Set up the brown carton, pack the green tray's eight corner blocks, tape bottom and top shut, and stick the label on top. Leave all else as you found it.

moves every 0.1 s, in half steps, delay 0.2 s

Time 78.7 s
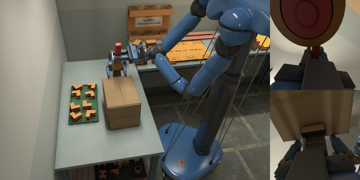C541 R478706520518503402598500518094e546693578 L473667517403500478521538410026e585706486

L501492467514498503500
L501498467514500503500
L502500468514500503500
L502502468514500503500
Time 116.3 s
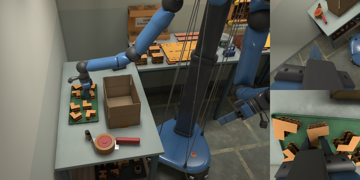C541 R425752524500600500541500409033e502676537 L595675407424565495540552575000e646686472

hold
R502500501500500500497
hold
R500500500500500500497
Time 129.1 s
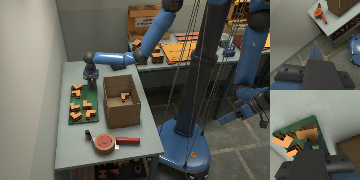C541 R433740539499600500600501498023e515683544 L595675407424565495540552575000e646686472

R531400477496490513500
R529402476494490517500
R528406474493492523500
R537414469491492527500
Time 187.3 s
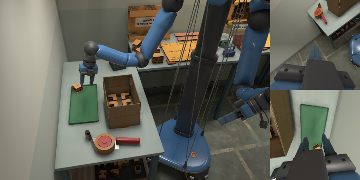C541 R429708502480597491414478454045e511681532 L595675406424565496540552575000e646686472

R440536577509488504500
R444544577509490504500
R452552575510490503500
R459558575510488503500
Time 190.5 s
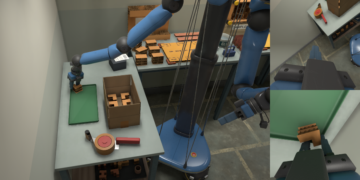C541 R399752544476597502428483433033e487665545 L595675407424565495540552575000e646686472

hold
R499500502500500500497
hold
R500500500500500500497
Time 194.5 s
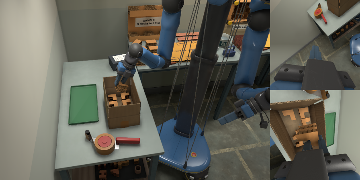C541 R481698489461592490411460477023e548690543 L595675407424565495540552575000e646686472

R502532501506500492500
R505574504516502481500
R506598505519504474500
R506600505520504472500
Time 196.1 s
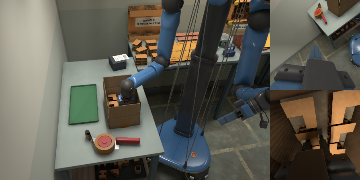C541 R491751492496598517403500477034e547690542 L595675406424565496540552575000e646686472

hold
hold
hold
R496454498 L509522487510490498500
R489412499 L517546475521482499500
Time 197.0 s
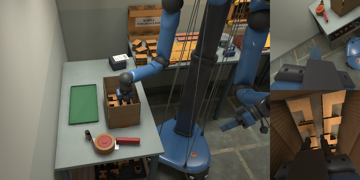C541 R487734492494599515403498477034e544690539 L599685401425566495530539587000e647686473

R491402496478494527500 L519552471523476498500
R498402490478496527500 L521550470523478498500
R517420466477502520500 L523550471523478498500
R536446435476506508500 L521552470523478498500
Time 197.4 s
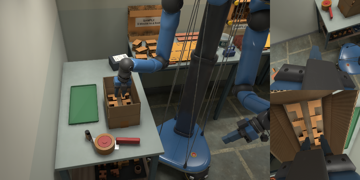C541 R482713490476597500406477475034e547690542 L603697394427568495514522597000e648686471

R550470415475510497500 L519554467524478496500
R556486409477512489500 L517550470521480497500
R559492406480512486500 L511530483512486497500
R561492407481514484540
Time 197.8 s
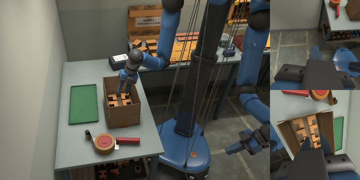C541 R490703476472595484406470486034e546690539 L608708388429570496498504600000e649684468

R565490409484514483540 L501498503500500500500
R564490411486512482540
R562492410491512482540
R561492407494514481540
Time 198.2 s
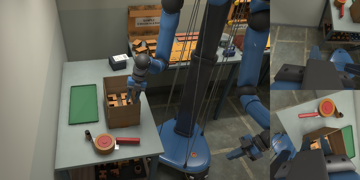C541 R504701455481595475402480499034e543689529 L609711387429571496494500600000e649684467

R560492409497514483540
R561492412499514484531
R563490413503514486500
R560490414506514487500 L500498500
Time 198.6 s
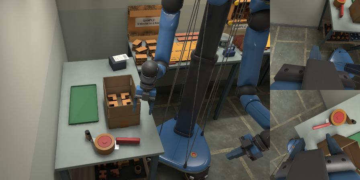C541 R517699435490596473401492510074e542684514 L609711386429571496494500600000e649684467

R559490415508514488500
R559492415512514488500
R558492417518514491500
R553492424519514494500
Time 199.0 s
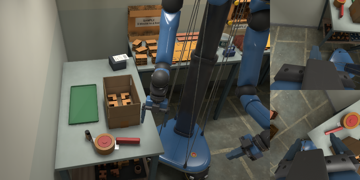C541 R531697416496598479402501521094e544675495 L609711386429571496494500600000e649684467

R534494454512508497500
R512496486
hold
hold
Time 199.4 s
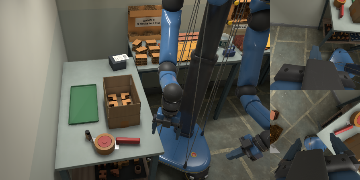C541 R540696403499600491404501529094e546665483 L609711386429571496494500600000e649684467

hold
hold
B500500498
B500501492
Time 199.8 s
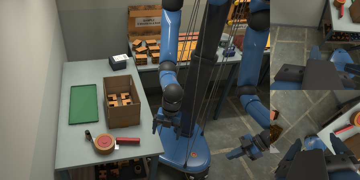C541 R540695403499600491404502528094e546665483 L608710387429571496494500600000e649684467

B500503482
B499505473
R499500502 B499506464
B499506456
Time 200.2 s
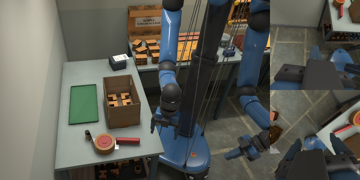C541 R536696405498600491405502532094e544665486 L604711386429571499498500600000e646684465

B499507448
B498509442
B498510436
B499510431
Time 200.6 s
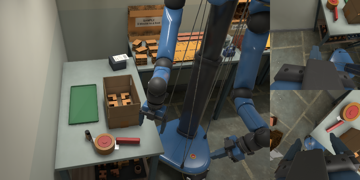C541 R520696416497600491411502545094e540666496 L584711387430571509513500599000e637684459

B499511426
B499512423
B498512422
B498511421
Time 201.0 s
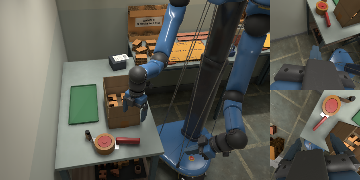C541 R499696437495600492423502564094e536666510 L556711395433571524534500594000e622684453

B499511421
B499512422
B498512425
B498511429
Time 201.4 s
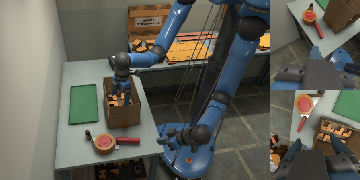C541 R482696465493600493441502580094e535666527 L527711410441571539556500583000e605684450

B499510433
B499509439
B499508445
B499507452
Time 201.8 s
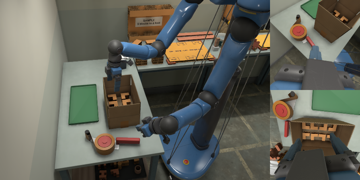C541 R473696492492600495459502591094e538666541 L505711429451571551572500569000e591684451

B499506460
B499504468
B499503477
B500502486
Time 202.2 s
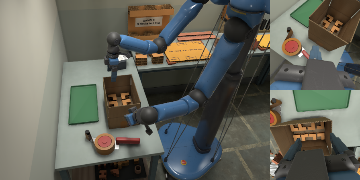C541 R470696511491600496473502596094e541666549 L493711444459571557581500558000e582684453

hold
hold
hold
hold
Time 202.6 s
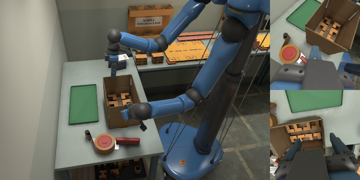C541 R470696515491600496476502597094e542666551 L490711448461571559583500555000e580684454

R502504501
R502528505502502496500
R501556507504502493500 L498504504
R500580509505502489500 L489528523500502500500
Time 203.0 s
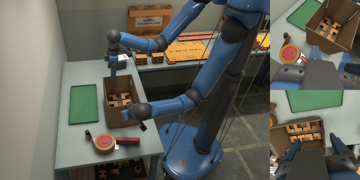C541 R470697515492600496476502597094e542666551 L490711448461571559583500555000e580684454

R500586509504502487500 L480550546500504500500
R504552493502502492500 L480532555
R507512472 L486502556
R511498459 L490498557
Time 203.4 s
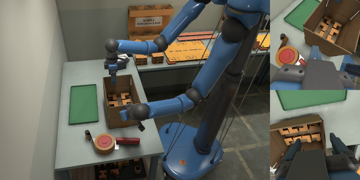C541 R470714517500600500478500598094e541665551 L487718454462571560584500554000e580685457

R513498455 L490508557
R512504452 L490522553
R510512452 L491534547
R510522452 L494542535
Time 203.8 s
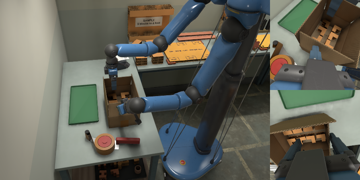C541 R472714508500600500478500598094e541663546 L484719467462571559584500554000e581686461

R509528453 L496542522
R509536458 L497538510
R508542461 L500532500
R507546468 L503522495
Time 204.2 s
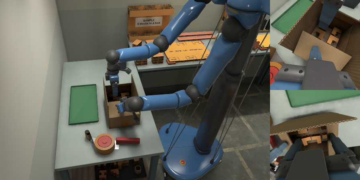C541 R474719499500600500478500598094e541660541 L483726474462570560584500554000e581686462

R505550476 L503516495
R503550486 L501512494
R501542494 L502500492
R501526498 L504458487
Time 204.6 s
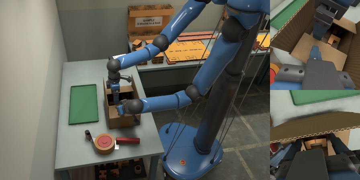C541 R476730493500600500478500598094e540656537 L483730473462570560584500554000e581686462

L506416483
L508398484
L513398486500500500540
L534412494499498502540
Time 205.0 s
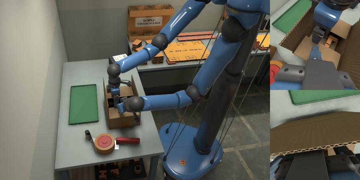C541 R476734493500600500478500598094e539655537 L484718471462571559584500554000e581686461

L558432504497496505540
L580466515496496507540
L593494523494494508540
L600508529494492508540
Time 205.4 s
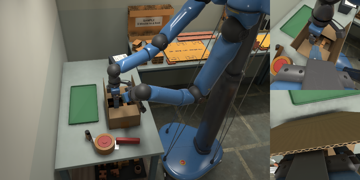C541 R476734493500600500478500598094e539655537 L493700470458571557583504556013e590688464

L599510530496492509540
L598510528496494509532
L597510530495494511500
L587516536493492510500
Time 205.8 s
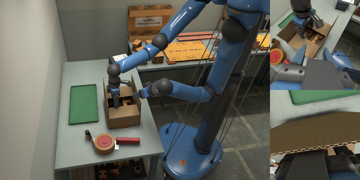C541 R476734493500600500478500598094e539655537 L515701476450570551579512561071e617690474

L568526547493490510500
L523542558492490512500
L477556565491490513500
L455562569492490512500
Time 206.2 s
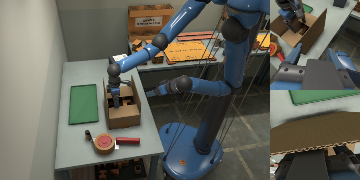C541 R476734493500600500478500598094e539655537 L532706486441568543573522565081e644683478

L448556566494490513500
L439528535
L432504502
L432506489
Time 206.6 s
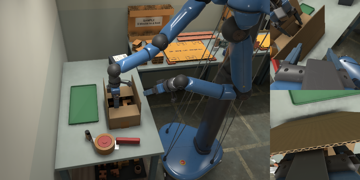C541 R476734493500600500478500598094e539655537 L523718500432565535566532568081e640685466

L439520488
L450534489500500500500
L458544491
L470552494
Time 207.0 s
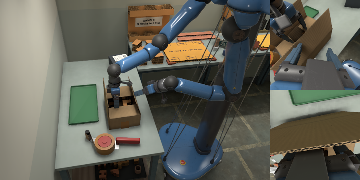C541 R476734493499600500478500598094e539655537 L509720497431564535565533568081e628688469

L480552495
L486544497
L486536497
L486526497
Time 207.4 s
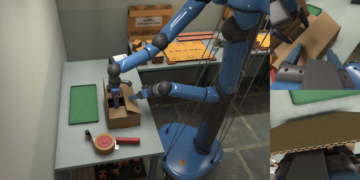C541 R476734493500600500478500598094e539655537 L503728496430563534565534568082e623689470

L486518497
L492516498
hold
hold
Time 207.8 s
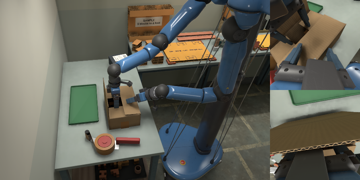C541 R476734493500600500478500598094e539655537 L500732495431563535565534568081e620690470

hold
R494462499500500504500
R489422499498500508500
R487404498497500512500
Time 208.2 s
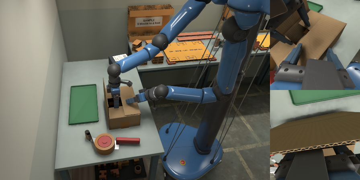C541 R476733493499600500478500598094e540657538 L500732495431563535565533568081e620690470

R485402499498502513500
R470408497498502513500
R452420490498500513500
R427448485498500513500
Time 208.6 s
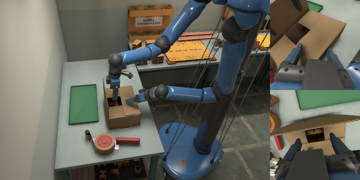C541 R472712492490599498479500598094e542660539 L500732495431563535565533568081e620690470

R413482482497500514500
R433528487497500512500
R468562493497500510500
R516550503500500500500
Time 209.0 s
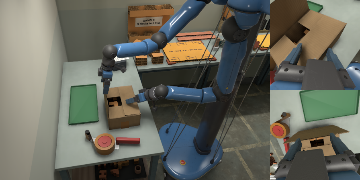C541 R457704488480598496479500598094e534648535 L500732495431564535565533568081e620690470

R554522513501500489500
R565518514503500484500
R565532514504500482500
R556548512505500480500
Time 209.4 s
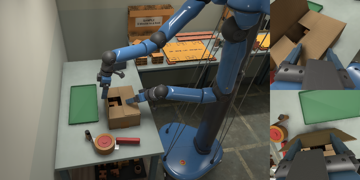C541 R462713490483598496479500598094e538655537 L500732495431564535565533568081e620690470

R548560512505500480500
R534564508504500482500
R520562505503500486500
R508550502
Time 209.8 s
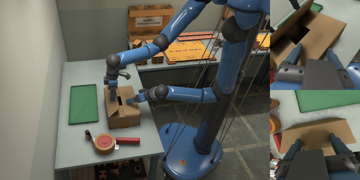C541 R473722492496600499478500598094e540657538 L500732495431564535565533568082e620690470

R502538501
R500530500
R496516500
R490486502
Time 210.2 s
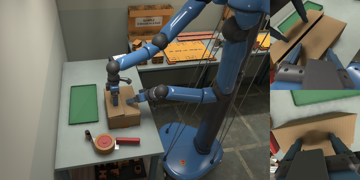C541 R475731492500600500478500598094e538654537 L500732495431564535565533568081e620690470

R487456505
R484442506
R486440506 L502502501
R486438506 L511478496
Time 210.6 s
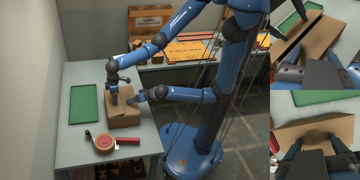C541 R473725493500600500478500598094e538654538 L500732495431564535565533568082e620690470

R488440505 L521452493
R494462504 L527440491
L528438489
L525436490
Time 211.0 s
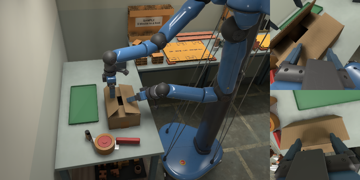C541 R470712494500600500478500598094e537654538 L503725494431564535565533568081e624689470

L522442491
L513464495
hold
hold
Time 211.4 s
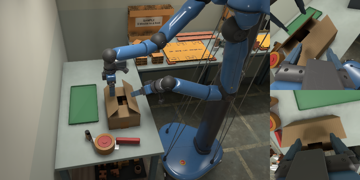C541 R470712494500600500478500598094e537654538 L508712492432564535565532569081e627689471

hold
L488488470499490488475
L475478437500480478500
L470476425499476475500
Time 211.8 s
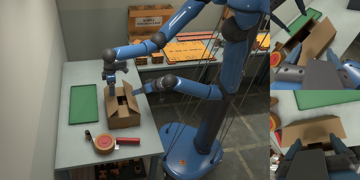C541 R470712494500600500478500598094e537654538 L508711490433567533564530570081e625689471

R498500499 L470482425497476474500
L471486428498476472500
L472490426500478473500
L473496424497478474500
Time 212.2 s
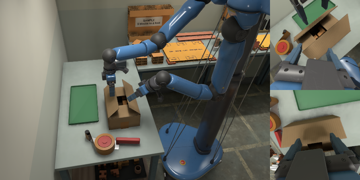C541 R470712494500600500478500598094e537653538 L501707473443579521556519581079e608691471

L473502427497476474500
L474512430499476475500
L476522435499478475500
L479534443497478474500
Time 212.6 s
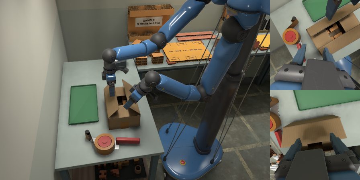C541 R470712494500600500478500598094e537653538 L495707457457589512543509590056e591689467

L483546447497476474500
L487556454497476474500
L489564459497478474500
L490568462499478475500
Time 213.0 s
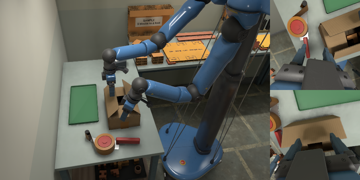C541 R470712494500600500478500598094e537654538 L491717445475597504528503596056e579685463

L490568462499476475500
L490568462499476475500
L491562464498480477500
L494538479498488486500
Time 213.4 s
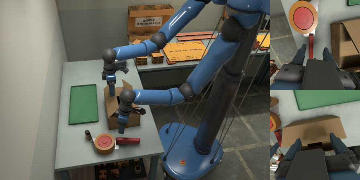C541 R470712494500600500478500598094e537654538 L489733436494600501511500599056e569680459

hold
hold
L504498502
hold
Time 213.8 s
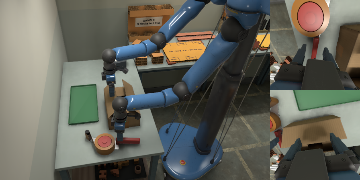C541 R470712494500600500478500598094e537653538 L488738433500600500505500600056e564678457

hold
L499544502500496500500
L500584504500492500500
L500586504500494500500
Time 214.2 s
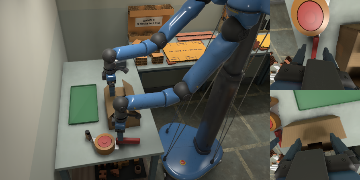C541 R470712494500600500478500598094e537653538 L488742433500600500504500600056e564677457

L499568502
L501536503
L502510501
hold
